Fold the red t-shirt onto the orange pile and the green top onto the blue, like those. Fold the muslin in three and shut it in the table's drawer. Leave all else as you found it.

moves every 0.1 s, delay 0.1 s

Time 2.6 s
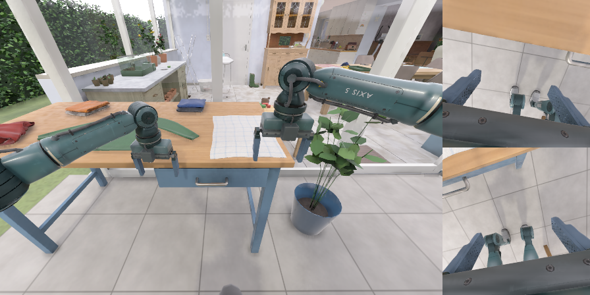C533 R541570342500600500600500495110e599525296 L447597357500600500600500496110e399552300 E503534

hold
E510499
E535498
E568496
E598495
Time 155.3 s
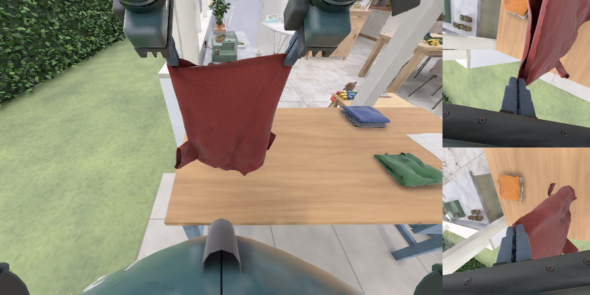C544 R537527344500579561500561421003e605507291 L477527345500579561499562421002e406503295 E500545

hold
hold
hold
hold
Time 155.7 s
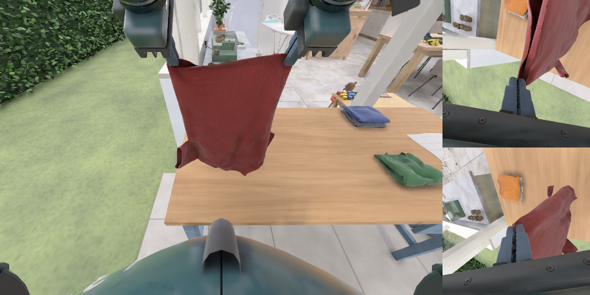C544 R537527344500579561500561421003e605507291 L477527345500579561499561421002e406503295 E500545

hold
hold
hold
hold
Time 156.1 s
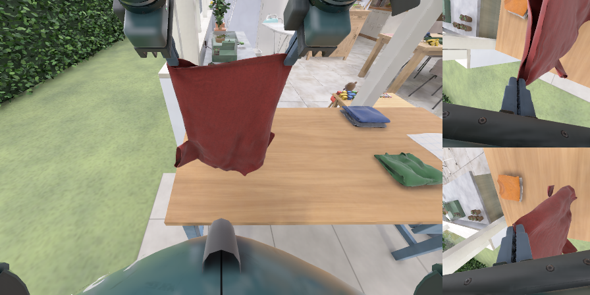C544 R537527344500579561500561421003e605507291 L477527345500579561499561421002e406503295 E500545

hold
hold
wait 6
B500499500
B500496500
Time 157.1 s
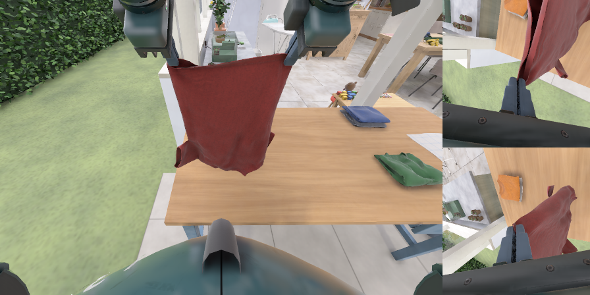C544 R537527344500579561500561421003e605507291 L477527345500579561499561421002e406503295 E500545

B500491500
B500486500
B500481500
B500476500
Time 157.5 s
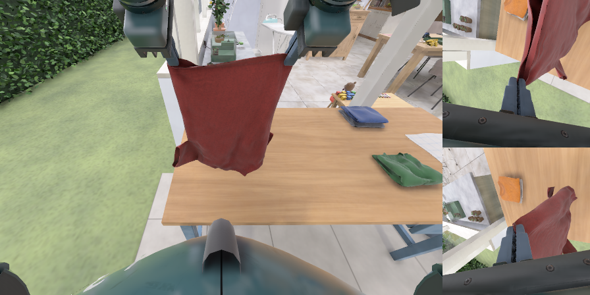C544 R537527344500579561500561421003e607507291 L477527345501579562499562421002e407503295 E500545

B500472500
B500469500
B500466500
B500464500
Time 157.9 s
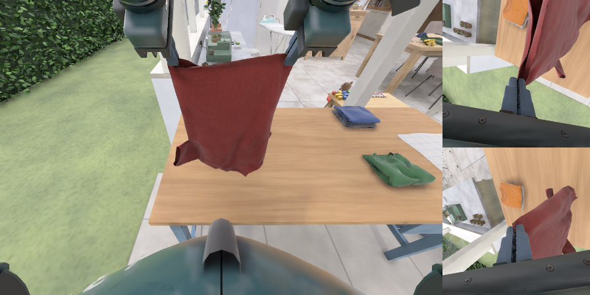C544 R537527344500579561500561421003e607507291 L477527345500579561499561421002e408503295 E500545

B500464500
B500464500
B500464500
B500465500
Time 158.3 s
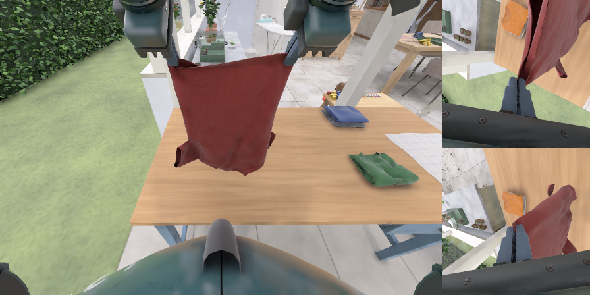C544 R537527344500579561500561421003e607507291 L477527345500579561499561421002e408503295 E500545

B500467500
L499500500 B500470499
B500474499
B500478500
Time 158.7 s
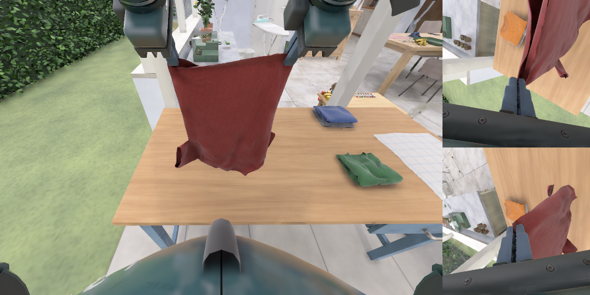C544 R537527344500579561500561421003e606507291 L476527345500579562499562421002e407503295 E500545

B500483501
B500488500
B500493500
B500496500
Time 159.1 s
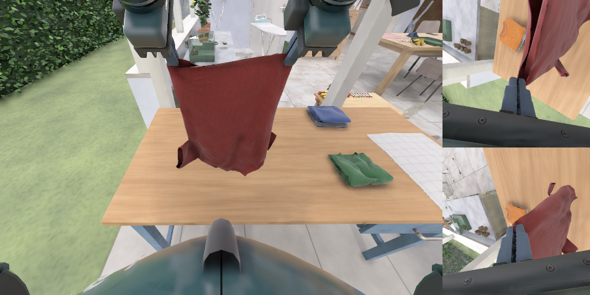C544 R537527344500579561500561421003e605507291 L476527345500579561499562421002e406503295 E500545

B503495500
B507490500
B511483500
B514476500
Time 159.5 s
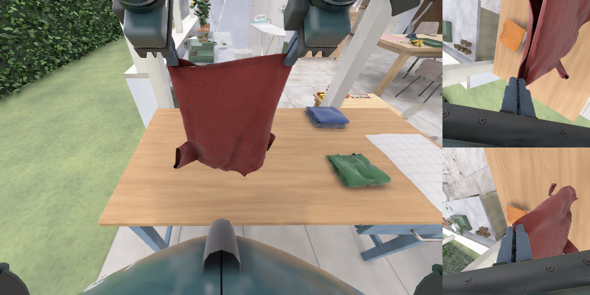C544 R537527344500579561500561421003e607507292 L476527345501579562500562421002e407503296 E500545

B517471500
B519468500
B521467500
B522466500
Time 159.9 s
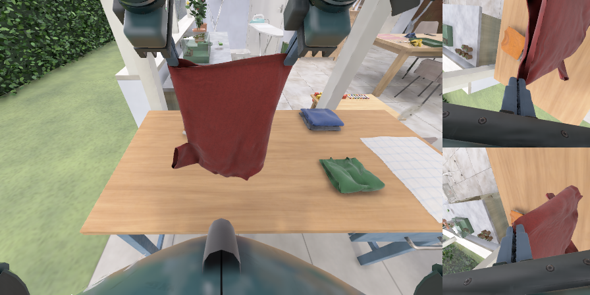C544 R537527344500579561500561421003e607507292 L476527345500579562499562421002e408503296 E500545

B521466500
B519468501
B517471501
B515476500
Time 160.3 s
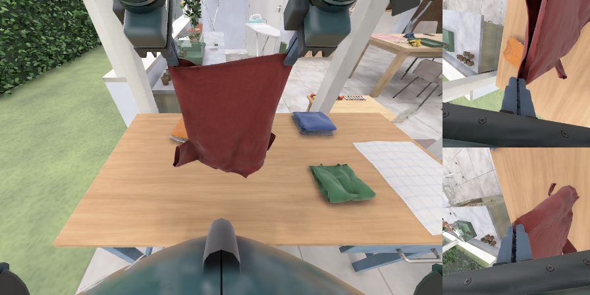C544 R537527344500579561500561421003e607507291 L476527345500579561499561421002e407503296 E500545

B512481500
B508487500
hold
hold
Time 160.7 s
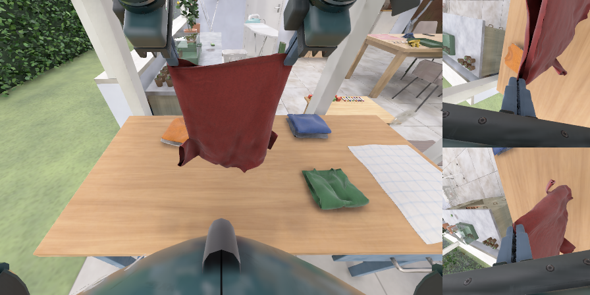C544 R537527344500579561500561421003e605507290 L476527345500579561499561421002e405503294 E500545

hold
hold
hold
R501500500
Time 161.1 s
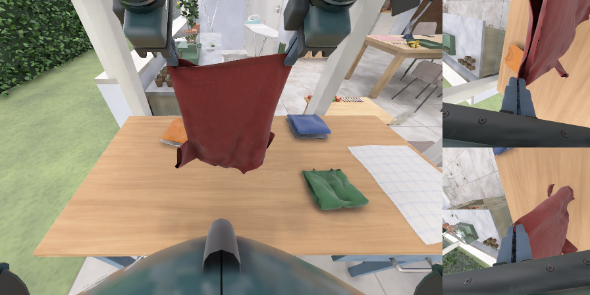C544 R537527344500579561500561421003e605507291 L476527345500579562499562421002e406503295 E500545

hold
hold
hold
hold
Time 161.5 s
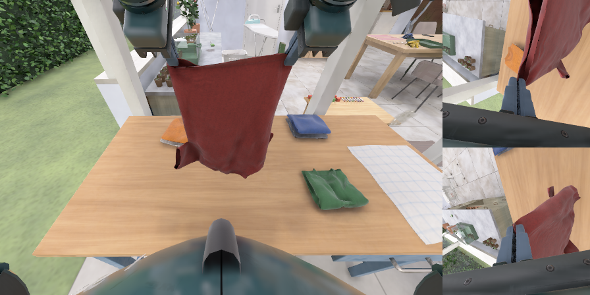C544 R537527344500579561500561421003e605507291 L476527345500579561499561421002e406503295 E500545

hold
hold
hold
hold
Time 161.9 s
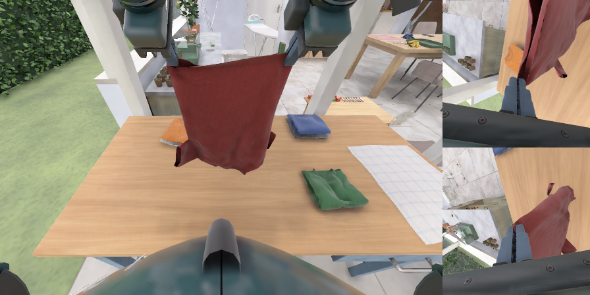C544 R537527344500579561500561421003e605507291 L476527345500579561499561421002e406503295 E500545

hold
hold
hold
hold
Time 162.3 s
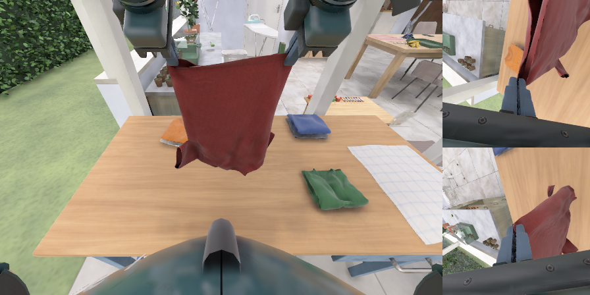C544 R537527344500579561500561421003e605507291 L476527345500579561499561421002e406503295 E500545

hold
hold
hold
hold
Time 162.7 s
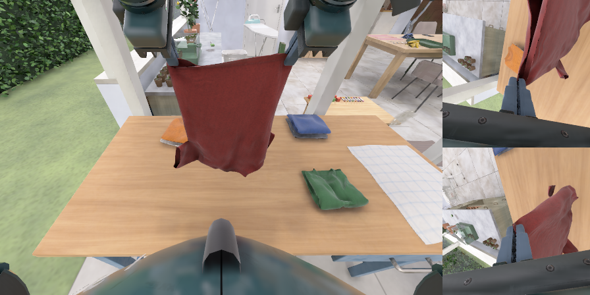C544 R537527344500579561500561421003e605507291 L476527345500579561499561421002e406503295 E500545

hold
hold
hold
hold
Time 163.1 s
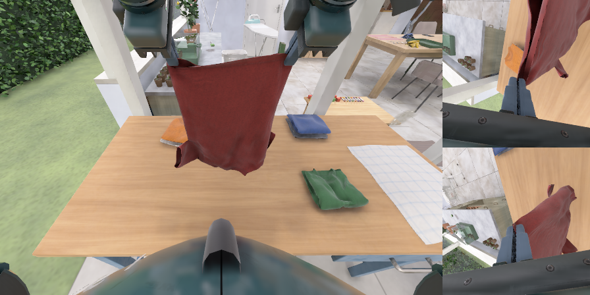C544 R537527344500579561500561421003e605507291 L476527345500579561499561421002e406503295 E500545

hold
hold
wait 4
R500500496 L500500496
R500500492 L499500492
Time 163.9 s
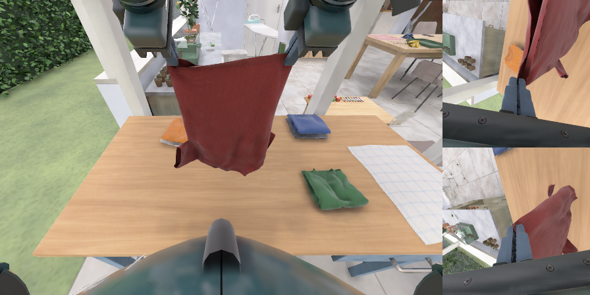C544 R537527344500579561500561421003e606507290 L476527344500579561499561421002e406503295 E500545

R500500490499499501500 L498500490499500499500
R499500490 L499500490
R499500491 L500500491499501499500
R500501489 L499500490
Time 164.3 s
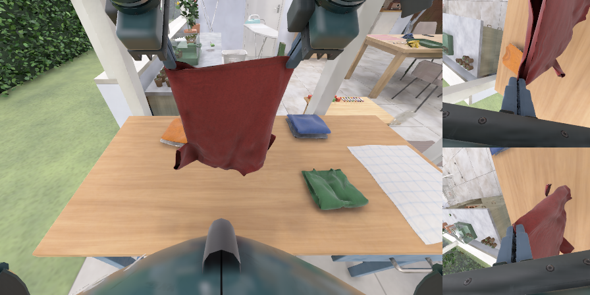C544 R537527339499580561500561420003e607507289 L476527340502580560500560420002e404503294 E500545

R500501484498499502500 L499502484498501498500
R500502478497498503500 L499502478497502497500
R500502475496498504500 L500503475496502497500
R500503475496497503500 L500503475496502497500
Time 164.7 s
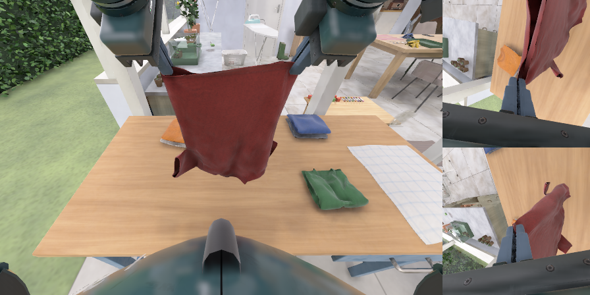C544 R537528331494582557499558418003e610508287 L476528331506582557500557418002e401504292 E500545

R500503475496497503500 L500503475496502497500
R500503475497498504500 L499503475496502496500
R500502475497498504500 L499503476497502496500e490500491
R500503475496498503500 L500503475497503497500
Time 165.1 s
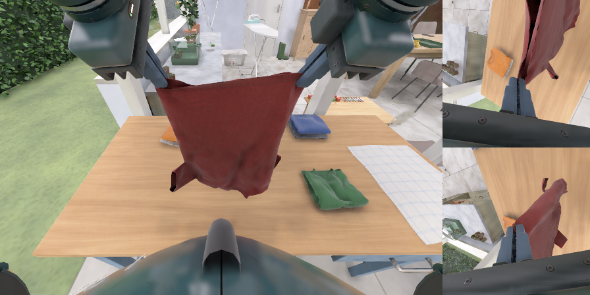C544 R537529320488584553499554416003e614509284 L476529320513584553501553415002e397505289 E500545

R500503475496498503500 L500502475496503497500
R500503476496497504500e509501489 L500502476496502496500
R500502476496497504500 L500503476496502496500
R500503476496498503500 L500504475496502497500
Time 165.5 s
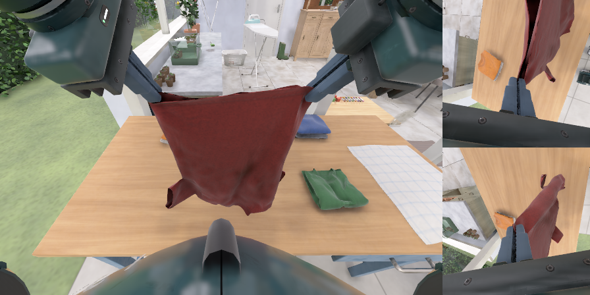C544 R537530309481586548499549413003e617510279 L476530310519586548500549413002e394505286 E500545

R500506479495498503500 L500506479495502497500
R500509483493498504500 L500509484494502496500
R500511486493498504500 L500511486493502496500
R500511486493498503500 L499511486492502497500
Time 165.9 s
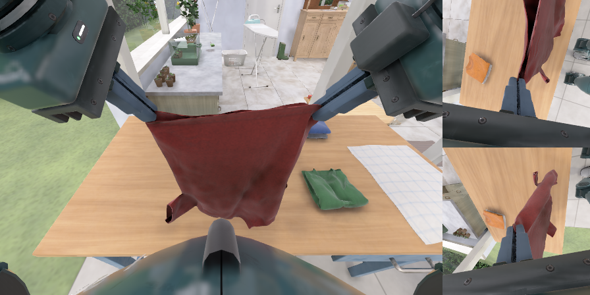C544 R537534301475588540499541409003e620512277 L476534302525588540500541409002e391508284 E500545

R500510486493498503500 L500510486492501497500
R500511487493499504500 L500511487493501497500
R500514494494499502500 L500514494494501498500
R500515501495500501500 L500516501495501499500
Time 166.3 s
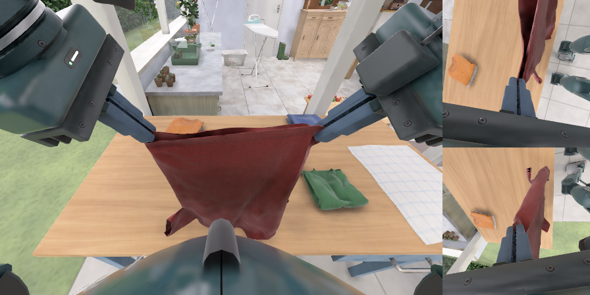C544 R537539297471591531500532405003e623516275 L476539297529591530500532405002e388512284 E500545

R500517505495500500500 L500517505496500500500e497506500
R500517506496500500500 L500516505496500500500e498507501
R500517505497500500500 L500516505496500500500e498509502
R500517506497500500500 L500517506497500500500
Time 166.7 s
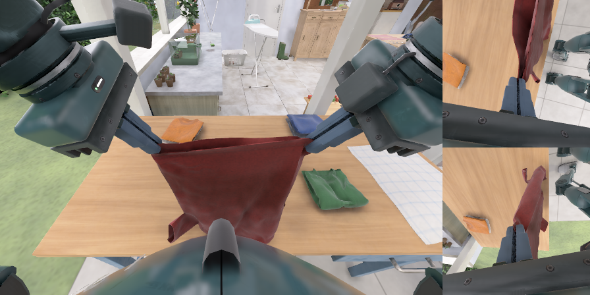C544 R537546299471592525500526404003e623520276 L476546299530592524500526403002e387515284 E500545

R500519512497500499500 L500519512497500501500
R500522518497500499500e499508505 L500522518497500501500
R500524521497500499500 L500524521
R500523521498500499500 L500523521498499501500
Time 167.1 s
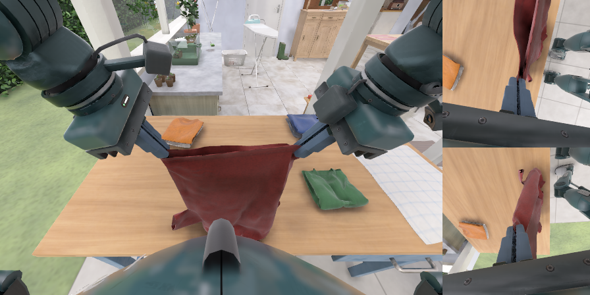C544 R537555305472594521500522402003e623524278 L476555305529594521499522402002e387521287 E500545

R500523521498501499500 L500523520498499501500
R500524521498501499500 L501523520498500501500
R500524521498500500500 L500523521498500501500
R500523520498500500500 L500523521498500501500
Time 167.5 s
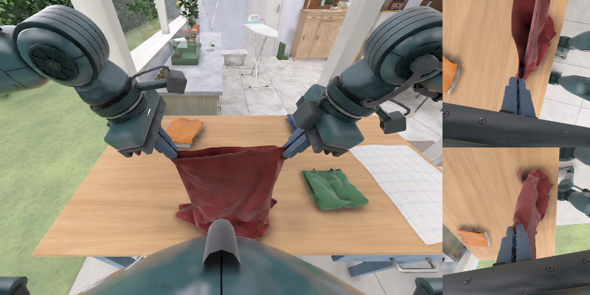C544 R537566314473595518500518402003e621529282 L476566314527595517499518402002e389526290 E500545

R501523520498500499500 L500523521498500501500
R500523521498500499500 L500523521498499501500
R500523522499500499500 L500523521
R500523522499501499500e493505509 L500523522499500501500e505507506
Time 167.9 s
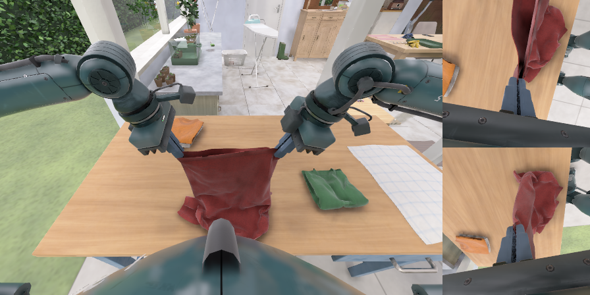C544 R537576323474595515500516401003e619533285 L476576324525596515500515401002e391532293 E500545

R500522522500501499500 L501522523
R500522523500500499500 L501522523500500501500
R500523523500500499500 L500523523
R500523523500500499500 L500522523500500501500
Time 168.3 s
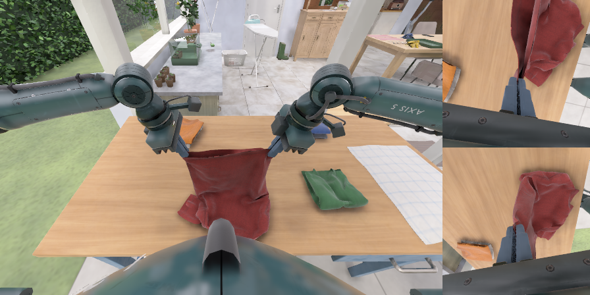C544 R537586333476596514500515401003e616536290 L476586334524596514499515401002e394536296 E500545

R500523523500500498500 L500522523500499501500
R500523523 L501522523500499501500
R500522523500501499500 L500523523
R501522523 L500523522500500501500
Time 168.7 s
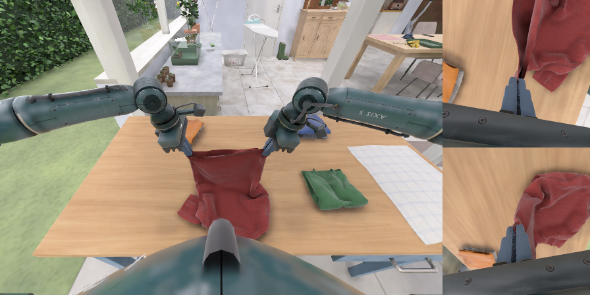C544 R537596343478596514500514401003e611541294 L476596344523596514500514401002e398541299 E500545

R500522523500500499500 L500522522
R500523522 L501522523500500501500
R500522523500500499500 L500522523500500501500e516507510
R500522523 L500522523500499502500
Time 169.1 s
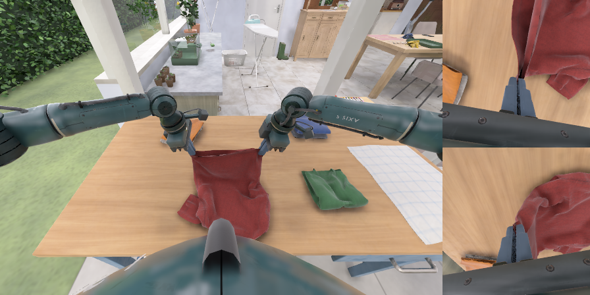C544 R537606353479597514500514401003e606545298 L476606354521597513499514401002e404545303 E500545

R500522523501500498500 L500521523
R500522522 L500522523501500501500
R500521522501501499500 L500522523
R500522523501501499500 L500522523501500501500
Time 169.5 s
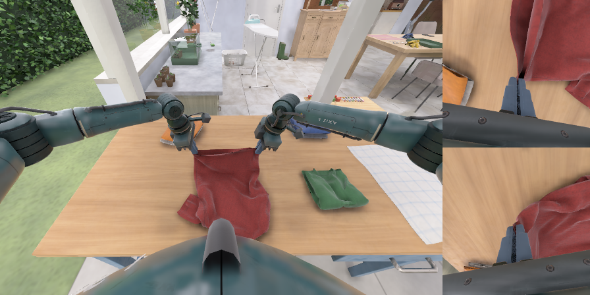C544 R537615363481597514500515401003e599549302 L476616364519597514499514401002e411549306 E500545

R500522523 L501522523
R500521522501500499500 L501521522501499501500
R500517518 L500517517
R500513513 L500512513501500501500
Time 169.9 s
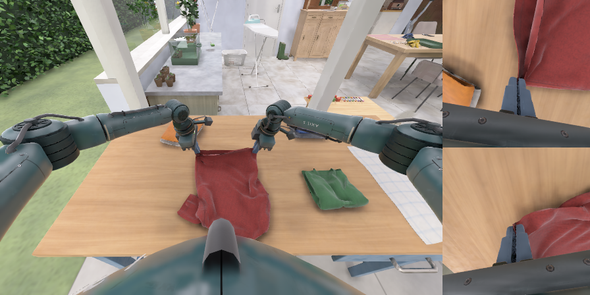C544 R537624373482597515500516401003e591554306 L476624373518597515500515401002e419554309 E500545

R500510511 L500510511
R500510511501500500500 L500510511501500500500
R500511511 L500511511
R500511511 L501511511
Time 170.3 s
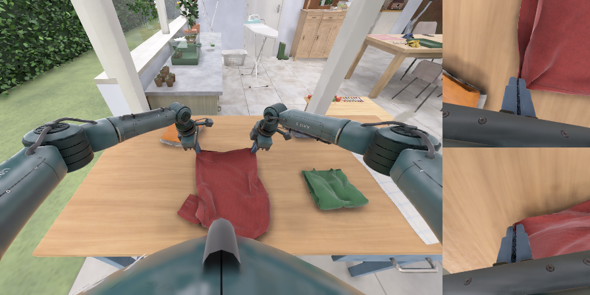C544 R537629377482597516500516401003e585557307 L476629378517597516500516401002e424557310 E500545

R500510511 L500511511
R500510510501500500500 L500510511501500500500
R500506506 L500506507
R500502502 L500502502
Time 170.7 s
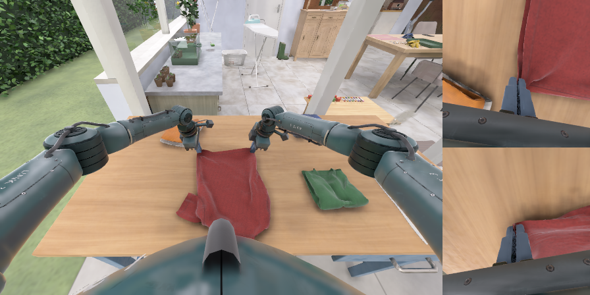C544 R537633381482597517500517402003e581559308 L476633382518597517500517401002e430559310 E500545

hold
hold
hold
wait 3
R500502501 L500502501
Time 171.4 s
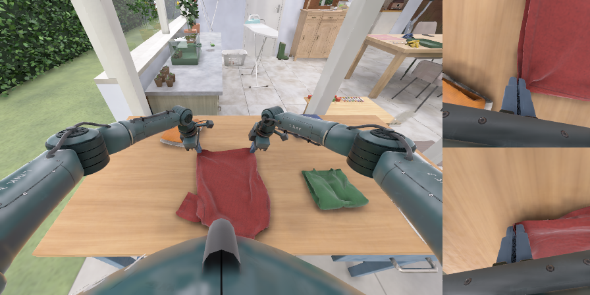C544 R537633382482597517500517402003e580559308 L476633382517597517500517402002e430559310 E500545

R500504502499500500500 L500504503499500500500
R500506503498500500500 L501506503498500500500
R500505503499500500510 L500505503499500500510
R500503504501500500509 L500503503
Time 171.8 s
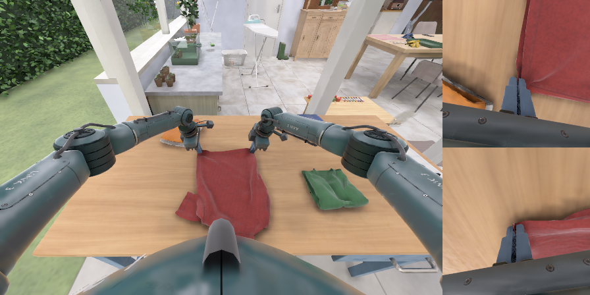C544 R537635383482597516500516401007e577560309 L476635383517597515500516401008e433561310 E500545

R500501505502500500518 L500500505502500500516
R500499506503500500500 L500498506504500500500
R500496507504500500519 L500496508505500500512
R501490509507500500500 L500490508506500500500e493492501
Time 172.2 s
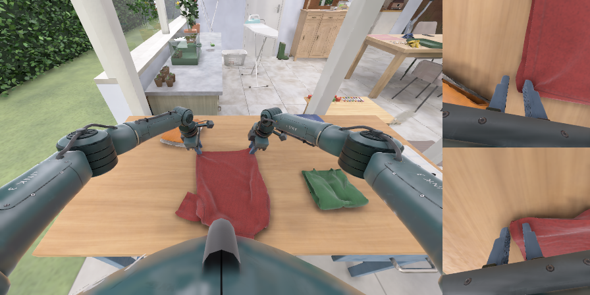C544 R537635385482596520500520402031e577560309 L476635385517596520500520402032e433561310 E500545

R501483508508500500500 L500484508507500500500
R503478501 L497479501
R504476493500500500500 L495476493500500500500
R506474490498500500500 L493474490498500500500
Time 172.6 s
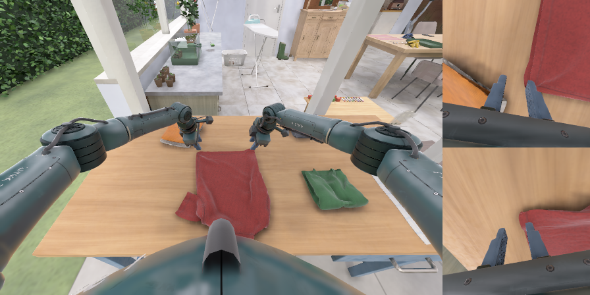C544 R538626386482595526500527404032e584556308 L475626386517595526500526403032e426555310 E500545

R506475488497500499500 L493476488498499500500
R508484482497498498500 L492484484497494500500
R510494476497495498500 L489493479496489500500
R512498473498493498500e524492490 L487498476496486500500e479493494
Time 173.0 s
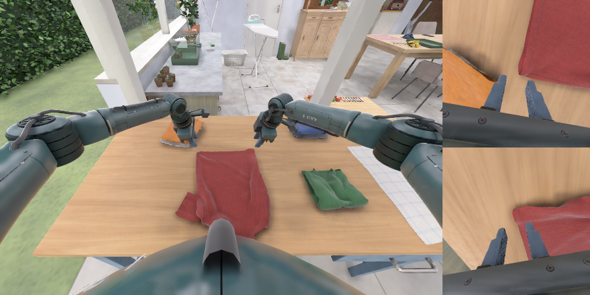C544 R542619378484596522504523403032e592551306 L471619379515596523508522403032e417551309 E500545

R511498472498493497500 L487498476496485500500e479491493
R510498471497493497500 L488497476496486500500
R511498472497493497500 L488498476495486500500
R511497472497494497500 L487498477495486500500
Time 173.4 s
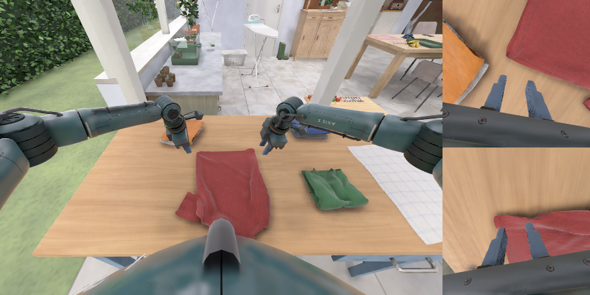C544 R546618366486597517515519403032e602548301 L466618369511597520529517406032e409548305 E500545

R511498472497494497500 L487497477496486500500
R511498472498493497500 L488497476496485500500
R512498472498493497500 L488498476496485500500
R511497472497494497500 L488498477496486500500
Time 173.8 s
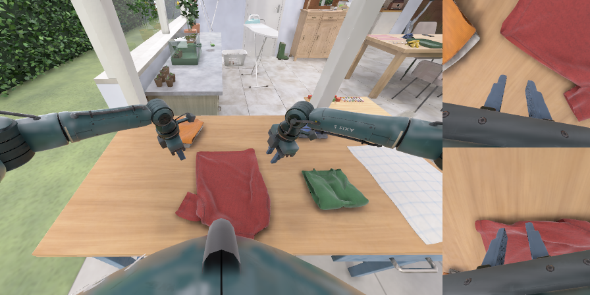C544 R551617353489598513525516404032e610547295 L460617358507598517549511414032e401547301 E500545

R511497472497494497500 L487497476496486501500
R511498473497493497500 L487497476495486500500
R512498472497493497500 L488498476495486500500e488495491
R511498472497493497500 L488498476496486500500
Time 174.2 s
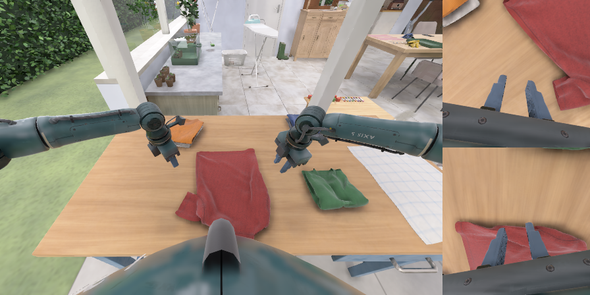C544 R556616341492599508535510407032e616545289 L455616348503599511567506426032e395546297 E500545

R511498472498493497503 L488497476496486500500
R511498472498494497500 L488498475496486500500
R511497472497494498500 L488498476496486500500
R512497473497493497500 L488498476496486500500
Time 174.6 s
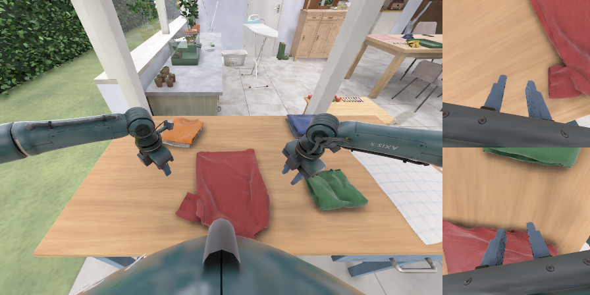C544 R561615329495600504544506411035e622544282 L450615337501600507581503441032e389545291 E500545

R512497473498493497500 L488498476495485501500
R511497472498494497500 L488498476495485501500
R511498474497494497500 L489497477496487500500
R507499484 L493498486498492500500
